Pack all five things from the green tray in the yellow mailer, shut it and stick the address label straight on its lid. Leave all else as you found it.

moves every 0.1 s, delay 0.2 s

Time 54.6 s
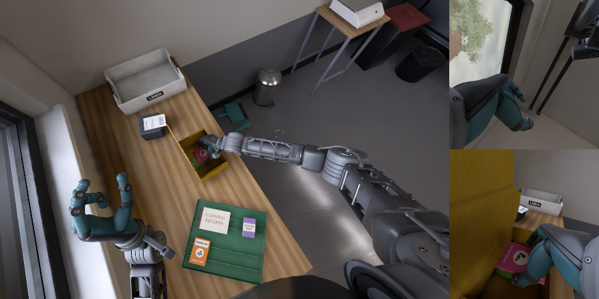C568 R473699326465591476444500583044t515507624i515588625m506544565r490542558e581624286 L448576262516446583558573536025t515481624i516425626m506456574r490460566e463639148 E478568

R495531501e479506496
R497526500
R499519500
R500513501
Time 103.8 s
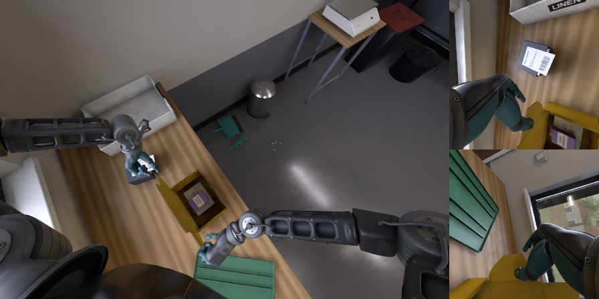C569 R481673226438577511462483409025t515519624i515575626m506544574r490540566e595593236 L427673288553573456584448514025t515481624i516425626m506456574r490460566e361571275 E526569

R495507501 L505506497
R497505501 L503504498
hold
hold
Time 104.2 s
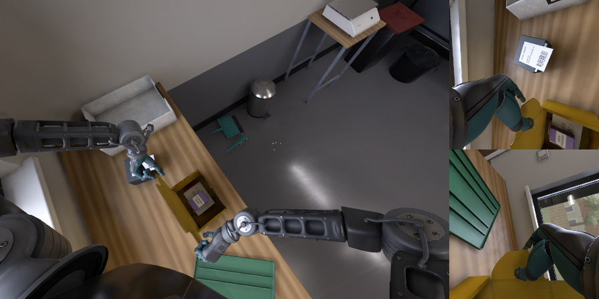C569 R479676226438577511462483409025t515519624i515575626m506544574r490540566e592596237 L430676286553573457584447514025t515481624i516425626m506456574r490460566e362572277 E526569

Rt500505500i500494500 Lt500494500i500505500
hold
Rt500505500i500494500 Li500505500
Rt500504500i500494500 Lt500496500i500505500
Rt500504500i500494500 Lt500496500i500505500
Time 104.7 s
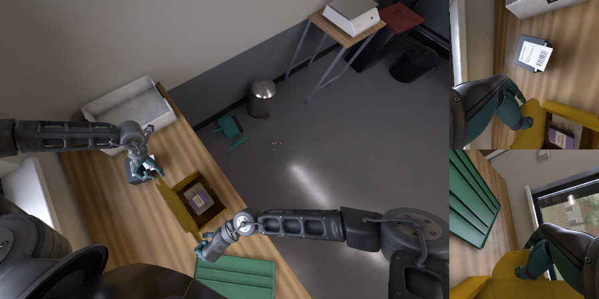C569 R479677226438577511462483409018t515523624i515570626m506543574r490540566e592596237 L430676286553573457584447514018t515476624i516429626m506456574r490460566e362572277 E526569

Rt500504500i500494500 Lt500496500i500505500
Rt499505500i500493500 Lt500496500i500506500
Rt500505500i501494500 Lt500496500i500506500
Rt500505500i501493500 Lt500496500i500506500
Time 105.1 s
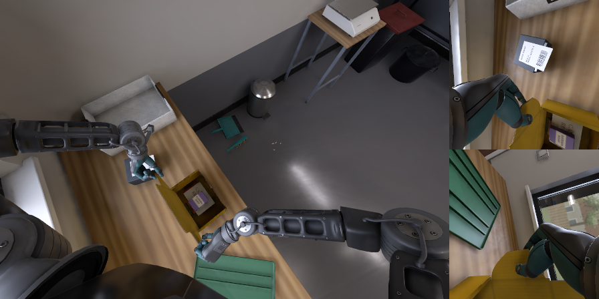C569 R479677226438577511462483409012t515527625i515564626m506543574r490540566e592596237 L430676286553573457584447514012t515472624i516434626m506456574r490460566e362572277 E526569

Rt500505500i501493500 Lt499496500i500506500
Rt500505500i501493500 Lt500496500i501506500
Rt500505500i500498499 Lt500495500i501507500
Rt500502499i500495498 Lt500499500i500503499
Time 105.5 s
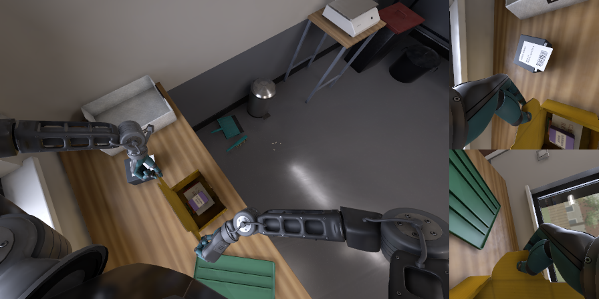C569 R479677226438577511462483409001t515534625i516556626m506543574r490540566e592596237 L430676286553573457584447514003t515467624i516442626m506456574r490460566e362572277 E526569

Rt500509497i501490497m500500499r500500499 Lt500493498i501508497m500500499r500500499
Rt501516494i502486494m500500497r500500497 Lt501487495i503514494m500500497r500500497
Rt502522492i503485493 Lt501481493i503515493
Ri502488495m500500497r500500497 Lm500500497r500500497
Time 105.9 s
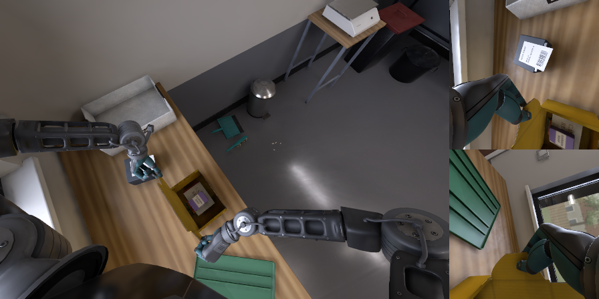C569 R479677226438577512462483409000t515532625i517551625m506544574r490540566e592595237 L430676286553573457584447514000t516466625i516446626m506456574r490460566e362572277 E526569

R500500500500497499500m500500497r500500497 L501500501500502500500t500481494i502518493m500500497r500500497
R501499501501495498500i503487495m500500497 L502500502501504500500m500500497
R503499502502492498500i503486494m500500497r500500497 L503500504501508500500m500500497r500500497
R504500503504488498500 L504501505501512500500
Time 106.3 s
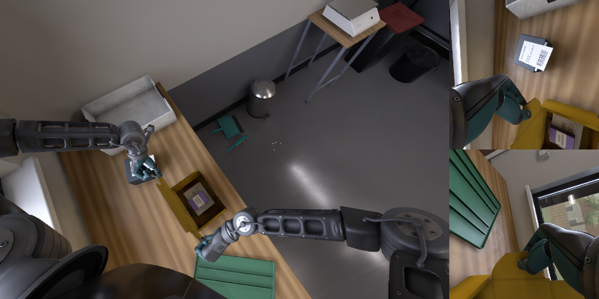C569 R479677227438578511464484408000t515536624i517550625m506544570r490540562e591594239 L430676286552573455584448513000t518465625i521447626m506456569r490460561e363573278 E526569

R506500504505485497500t500518494i496486494m500500497r500501497 L507501507501515501500m500500497r500499497
R506501504506482496500e487494512 L508500507501517501500
R506500505507481496500t500519493m500500497r500501498e489501507 L510500506501519500500m500500497r500499498
R504499507507482497500i502488495r500501498e491506503 L510500505501519500500e513503515
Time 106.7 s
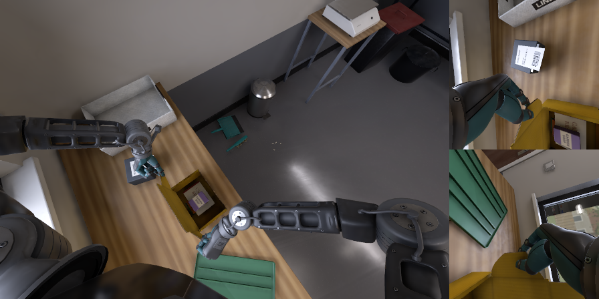C569 R480676228440580505480491403000t517535624i520549625m506544566r490541559e586591243 L432676287543573447586449498000t521467625i524449626m506456566r490459558e367575283 E526569

R504499507507482497500e492509501 L510500504502519500500m500499498r500499499e514503515
R504500508508482497500m500501498r500501499e493511500 L510500504502518500500
R503500508509483498500t501520493i500486494r500501499e492509501 L511501502501518500500
R503500510509483499500 L512501501501518500500t496479492r500499499
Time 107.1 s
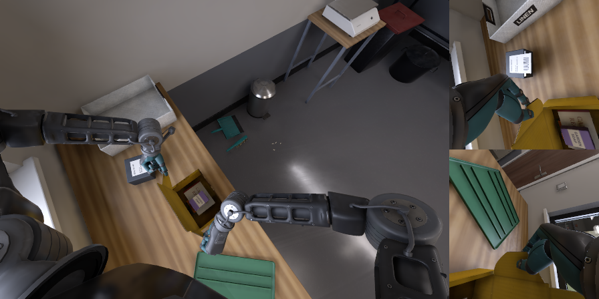C569 R482677231443582499506502400000t518535624i520550625m506544564r490542556e583595244 L435676289526574438582449474000t521466625i524448626m506456563r490458557e372577289 E526569

R503500511510483500500 L513501500501518501500
R502501512511484500500 L514501499500517501500
R502501512511485502500t499518494i498484493e495500503 L516502498500516501500
R501501513511485503500e499505499 L516502498500516502500
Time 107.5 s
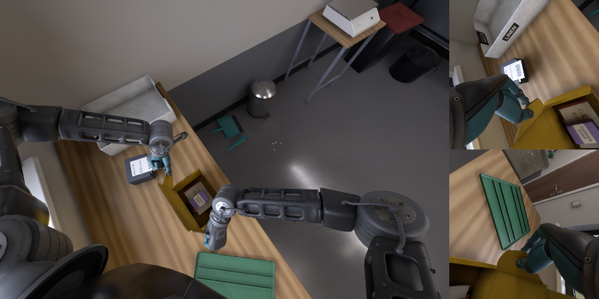C569 R484677235445583497530516406000t519536624i522551626m506545562r490543556e579593247 L440676289509574434574450454000t521466625i524448626m506455563r490457556e379580295 E526569

R501502513511485505500 L516503496499517502500
R499502515511485506500 L515503495498517502500
R499503514511486507500t502517493i502485494 L515503493498516502500t498480493i496517492
R499503513510488508500 L515504493498515502500
